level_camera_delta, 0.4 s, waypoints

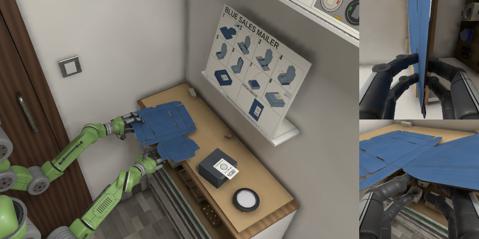R -94 1170 899, 47 35 81, 86 0 -50, 14, tips 19 -14 147, 18 16 147, -18 16 147, -18 -16 147. L -197 1170 1102, 86 18 49, -15 98 -9, 0, tips 18 5 145, 18 -6 146, -18 -5 145, -18 6 146. Base. Camera 2050, 0 73 69, 100 0 0

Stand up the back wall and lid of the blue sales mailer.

R503436519500500499486t500509500i500492500m500492500r500508500 L500501500500502500500t500472480i500540468m500540467r500459467 B500500500
